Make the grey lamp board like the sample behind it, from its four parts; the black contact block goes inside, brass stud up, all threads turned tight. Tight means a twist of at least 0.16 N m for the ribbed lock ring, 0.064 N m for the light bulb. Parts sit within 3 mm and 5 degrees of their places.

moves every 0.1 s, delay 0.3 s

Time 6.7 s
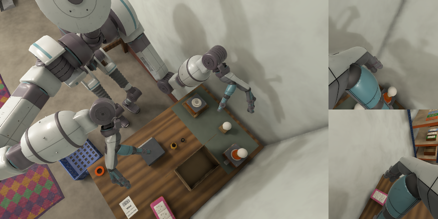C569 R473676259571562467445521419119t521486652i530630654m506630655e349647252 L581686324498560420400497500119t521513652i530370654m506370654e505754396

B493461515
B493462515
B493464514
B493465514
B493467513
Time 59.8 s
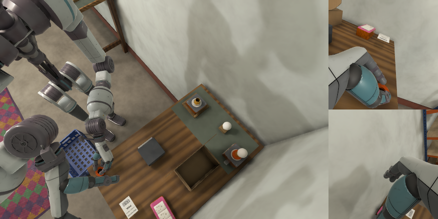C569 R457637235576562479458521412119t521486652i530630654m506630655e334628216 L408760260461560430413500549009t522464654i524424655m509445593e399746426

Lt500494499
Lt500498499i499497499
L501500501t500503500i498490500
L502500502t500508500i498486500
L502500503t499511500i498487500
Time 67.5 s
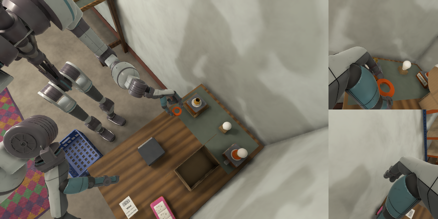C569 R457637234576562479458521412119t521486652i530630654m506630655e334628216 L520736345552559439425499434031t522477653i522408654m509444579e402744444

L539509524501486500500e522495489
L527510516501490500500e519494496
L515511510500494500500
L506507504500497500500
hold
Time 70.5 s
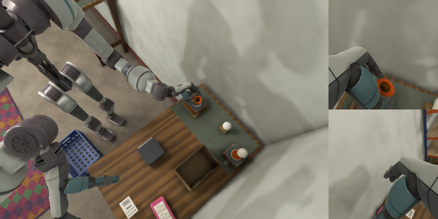C569 R457637234576562479458521412119t521486652i530630654m506630655e334628216 L550745364571559461452500412031t521477653i522408654m509444579e414742435

hold
hold
L500501500499500500500
L500503501497500501500
L500505501497500501500
L500505500
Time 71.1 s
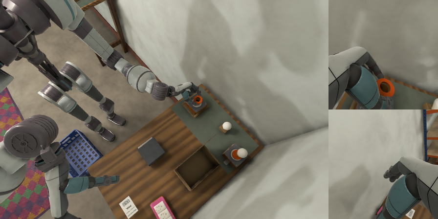C569 R457637234576562479458521412119t521486652i530630654m506630655e334628216 L550744364571559461452500412031t521477653i522408654m509444579e414742435

L500506500
L500506500
L500505500
L500504500
L500505500
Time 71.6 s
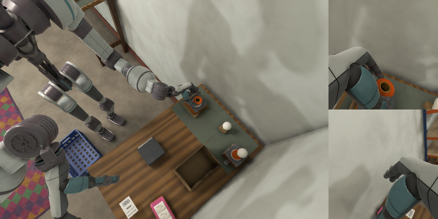C569 R457637235576562479458521412119t521486652i530630654m506630655e334628216 L550746364570559459452497412031t521477653i522408654m509444579e413742435

L500505500
L500505500
L500505500
L500505500e501499503
L500505500
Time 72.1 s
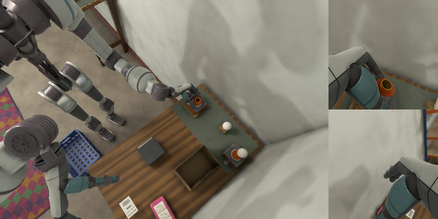C569 R457637235576562479458521412119t521486652i530630654m506630655e334628216 L550749364570559459452497412031t521477653i522408654m509444579e413743435

L500504501
hold
hold
L501500500502506503500
L502499501504513506500
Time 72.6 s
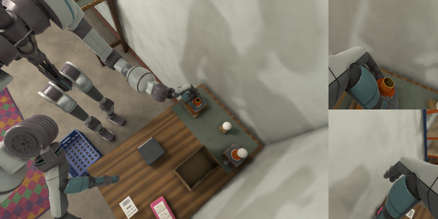C569 R457637235576562479458521412119t521486652i530630654m506630655e334628216 L550752364570559459452497412031t522477653i522408654m509444579e413742435

L505498503507522510500e525487541
L507498503511530513500e539477555
L508497502515537513500e551465562
L509497500517542512500t500489499e558455560
L509498498519545510500e561447552
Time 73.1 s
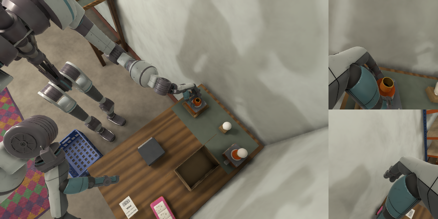C569 R457637234576562479458521412119t521486652i530630654m506630655e334628216 L550751364553569450433498426031t522477653i522408654m509444579e418740445

L508498497520547508500
L507498496520548504500
L505498495519548500500
L503499494518547497500
L502499494517546493500
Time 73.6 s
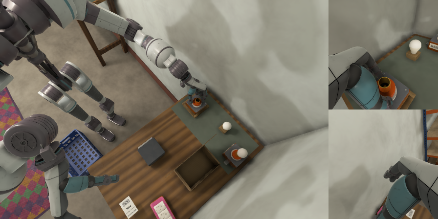C569 R457637235576562479458521412119t521486652i530630654m506630655e334628216 L552751364505590456401499485031t522477653i522408654m509444579e447716472

L500499494515547490500
L498500495514547488500
L497500496512547485500
L496500497509546483500e512480504
L495501498506544481500e508483508
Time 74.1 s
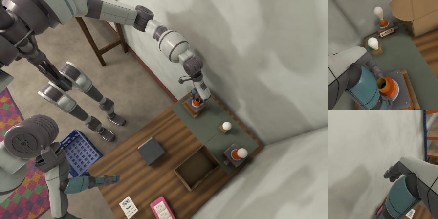C569 R457637234575562479458521412119t521486652i530630654m506630655e334628216 L553751363494600498431498572031t521478653i522408654m509444579e467696474

L495501500503541481500
L495501502500538482500
L496502503498535482500i501510499
L496502503496532483500
L497502503495527486500
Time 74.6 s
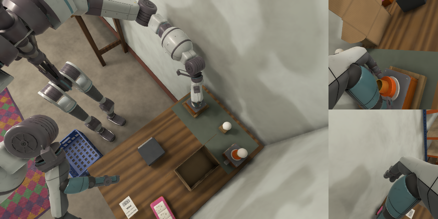C569 R457637235576562479458521412119t521486652i530630654m506630655e334628216 L552751362531595502503497600031t521478653i522409654m509444579e472687476

L499502502497515492500
L500501500499505497500
hold
hold
L500500500500498501500t501492499i501507499
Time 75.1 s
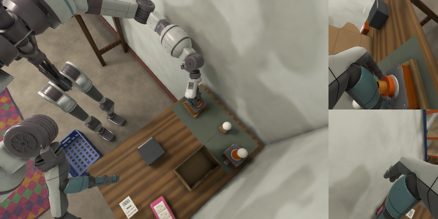C569 R457637235576562479458521412119t521486652i530630654m506630655e334628216 L551751363548585479545497590031t521478653i522408655m509444579e469688481

L500501499500495501500t500498500i500502500
L500501498501488502500t500501500i500499500
L500500498501481503500
L500500498501474504500t501500500i500499500e495506500
L500499497501470506500t501501500i500499500
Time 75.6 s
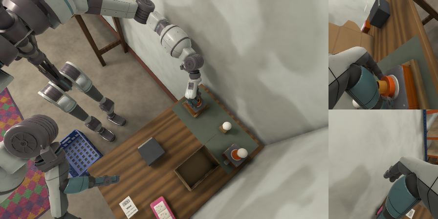C569 R457637235576562479458521412119t521486652i530630654m506630655e334628216 L551751362549585481540497592032t521479653i522408655m509444579e468688481

L502498497500469506500t501503500i500497500
L503499498499465507500t501504500i500496500
L502500497498461509500m500500501
L504498498496458510500t500501500i500497500m500501506
L504498499494454511500t500499500m500500507
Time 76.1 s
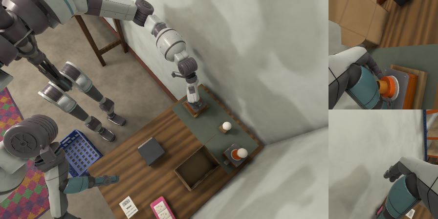C569 R457637235576562479458521412119t521486652i530630654m506630655e334628216 L552751362542590506491498600036t521481653i522405655m509444579e467691480

L504499500491451510500i500499500m500500507
L504499501489451509500m500500507
L503499503487451507500m500501506
L503499504485451505500m500501505
L501501505484452502500
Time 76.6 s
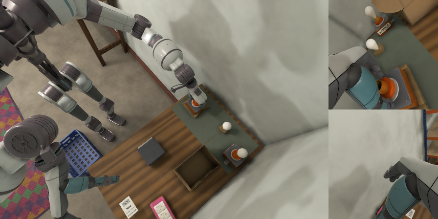C569 R457637234576562479458521412119t521486652i530630654m506630655e334628216 L552751362511598516421499561039t522483653i522402655m509444586e462705467

L499501505484452499500
L497501504484451496500m500500501
L496501503485451493500
L495502502487452490500e471525458
L495502501489452487500e474521454
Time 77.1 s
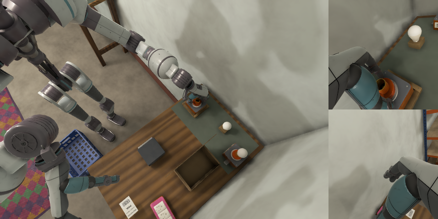C569 R457637235576562479458521412119t521486652i530630654m506630655e334628216 L552751363502599488403499477038t522483653i522402655m509446592e451720451

L494503500491451486500e478515447
L494503498493451485500e483509441
L495501495496455485500e490501441
L495503495499462487500e497495448
L498501496501473491500
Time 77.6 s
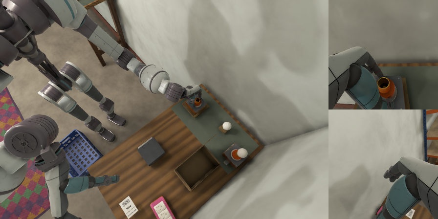C569 R457637235575562479458521412119t521486652i530630654m506630655e334628216 L551751364539590480456499410038t522482653i522402655m509446593e437733428

L499501499501487496500
hold
hold
hold
Lt500497500i500503500
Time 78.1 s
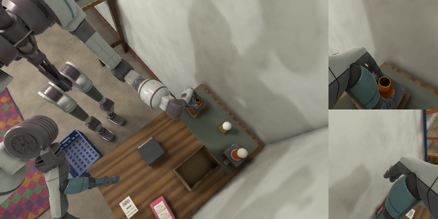C569 R457637234575562479458521412119t521486652i530630654m506630655e334628216 L550751363558582502503500400038t522482653i522402655m509446593e434732406

L499500500500502501500t499495500i500505500
L500500500500505502500i500505500
L501500501500508503500t499496500i500505500
L501500503501517505500t500500499i500501500
L502500504501527508500t500496499i500505499m500500499
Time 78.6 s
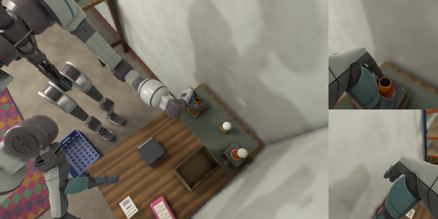C569 R457637234576562479458521412119t521486652i530630654m506630655e334628216 L550751363557582501501500400034t522480653i522405655m509446593e434732407

L504499504503538511500t501492499i501509499m500501496e505503553
L506498503505546513500t500490499i501511499e513496563
L506498502508551513500m500500496e518489565
L506498501509552511500t500489499i501511499m500500496e522482561
L505499499511552509500t501489499m500500496e525476556
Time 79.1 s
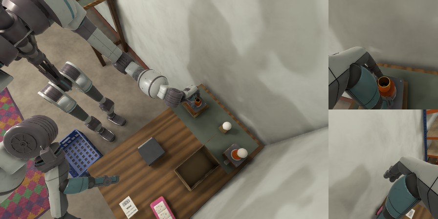C569 R457637234576562479458521412119t521486652i530630654m506630655e334628216 L551752363544589484463501407031t522478653i522407655m509446592e435734422

L504498497512552507500m500500496e528471550
L504499496513552504500m500500496e529468545
L502499496513552501500
L501499496512552499500i502511498m500500496
L499500496512552497500
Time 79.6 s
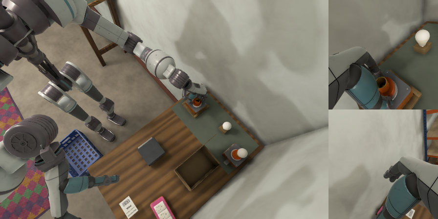C569 R457637235576562479458521412119t521486652i530630654m506630655e334628216 L552752363504599484401501484030t521477653i522408655m509446585e447723452

L497500496511551494500
L496500497509549491500i501511498m500499498
L496500498507547490500e518468522
L496500500505544490500e516469520
L496500501503541489500
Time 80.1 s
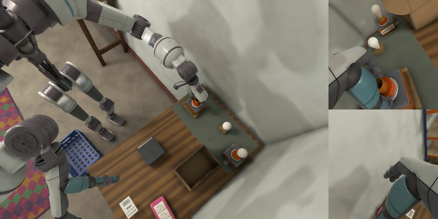C569 R457637235576562479458521412119t521486652i530630654m506630655e334628216 L552752362508599508429500571030t521477653i522408655m509446580e461706468

L496501502501538489500
L497501502500537489500
L498501503499534489500
L498501503498531490500
L498501502498521494500
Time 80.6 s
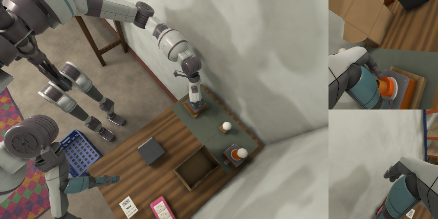C569 R457637235576562479458521412119t521486652i530630654m506630655e334628216 L551752362534594500499500600031t521478653i522408655m509445579e467693477

L499500500499509498500
hold
hold
L500499500500498500500t501493499i501507499
L500499499501495501500t500498500i500502500
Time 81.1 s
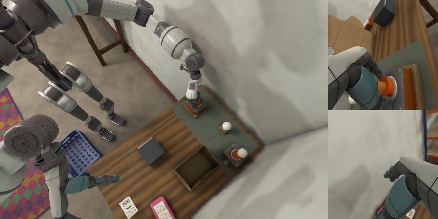C569 R457637235576562479458521412119t521486652i530630654m506630655e334628216 L551752363542589484536500593031t521478653i522408654m509445579e468691479

L500499498502488504500t500501500i500499500
L501498497502480507500
L502498497501472510500t501500500i500499500e497508495
L503499497500466511500t501500500i500499500
L503500498499463512500t501503500i500496500
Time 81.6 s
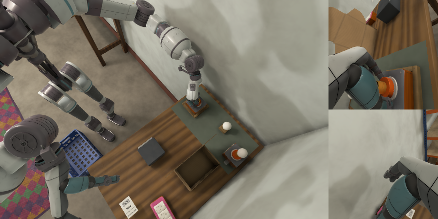C569 R457637235576562479458521412119t521486652i530630654m506630655e334628216 L551752362540591491524499597033t521480654i522408655m509445579e468691479

L503499498497460512500t501504500i500495500
L504499500496457512500t500504500i500497500
L504499501494455511500t500501500i500498500m500501505
L504499502492454509500t500499500m500500507
L503501502490452508500t500498500m500500507
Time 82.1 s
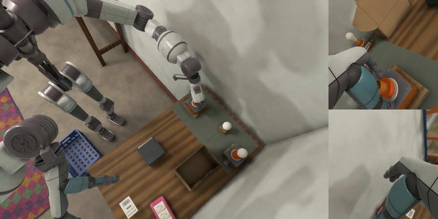C569 R457637234576562479458521412119t521486652i530630654m506630655e334628216 L551752362521598507467500594038t522482654i522404655m509445579e466696475

L501501503488449506500m500500508
L500501504487448504500m500500507
L499501504487448501500m500500506
L498501504487447498500
L496501503487447495500
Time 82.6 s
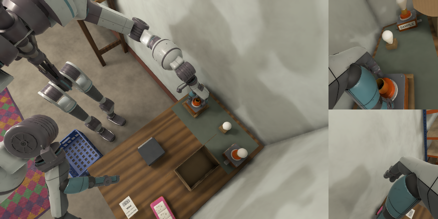C569 R457637235576562479458521412119t521486652i530630654m506630655e334628216 L552751363498600493404500526038t522483654i522402655m509446588e458710466

L495502502488447493500
L494502500490447491500e474525442
L494503498492448488500e479518437
L494502497494448486500e484510432
L494503496497453487500e491503435
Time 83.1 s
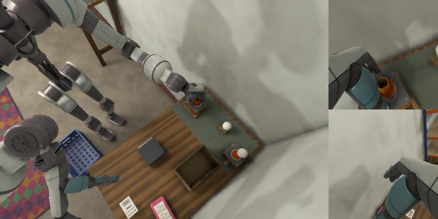C569 R457637235576562479458521412119t521486652i530630654m506630655e334628216 L551751364521594473423499436038t522482654i522402655m509446593e443728445

L496501495499461488500e498496445
L497502497501474492500
hold
hold
hold
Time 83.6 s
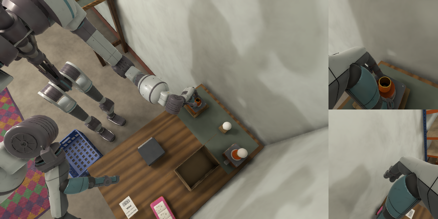C569 R457637234575562479458521412119t521486652i530630654m506630655e334628216 L550751363554584493489499401038t522482654i522402655m509446593e435733414

hold
Lt500496500i500504500
L501501500500502501500t500495500i500505500
L501501500500505502500
L500500501500508503500t499500500i500505500
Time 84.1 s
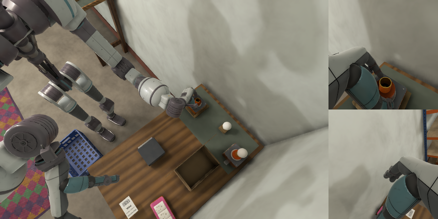C569 R457637235576562479458521412119t521486652i530630654m506630655e334628216 L550751363557582499499500400038t522482654i522402655m509446593e436732410

L501499503500516505500t500499500i500501500
L503499503501526508500t500495499i500505499m500500498
L505499504504538511500t501490499i501508499m500501496e507500553
L506499503506546512500t500489498i501510498e513494563
L506498502508550512500i501511499m500500496e518487564
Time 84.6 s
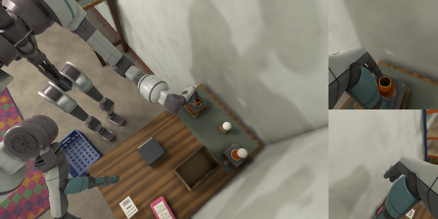C569 R457637234576562479458521412119t521486652i530630654m506630655e334628216 L550752363550586490480500402033t521480654i522407655m509446593e435733415

L505498501509551511500t500489499m500500496e522480560
L505499499511552509500m500500496e525474555
L504499497512552506500m500500496e527470549
L503499497513552503500m500500496e528467543
L502499496513551501500
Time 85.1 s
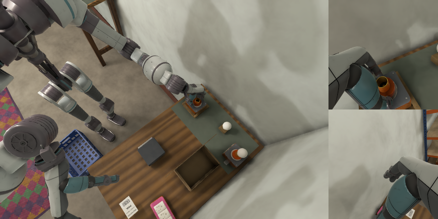C569 R457637235576562479458521412119t521486652i530630654m506630655e334628216 L552752364518596477418501443030t522477653i522408655m509446587e443728444

L500499496512551499500i502511498m500500496
L499500496512551496500
L498500497510550493500
L497500497509549492500t501490498m500498498
L496500498507546490500e518467520
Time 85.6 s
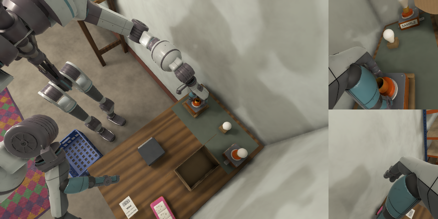C569 R457637235576562479458521412119t521486652i530630654m506630655e334628216 L552752363500600500409500542030t521477654i522408655m509446581e457711464

L496500499505544489500e515469519
L496501501503541489500
L496501502501538489500
L497501503500536489500
L498501503499534490500
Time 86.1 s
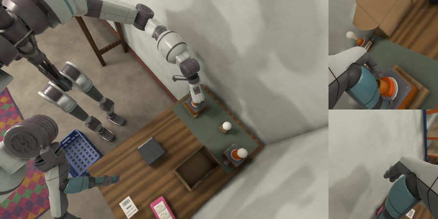C569 R457637235576562479458521412119t521486652i530630654m506630655e334628216 L551752362525597507472500596031t521478653i522408654m509444578e467695475

L498501503498531491500
L498500502498521493500
L499500500
hold
hold
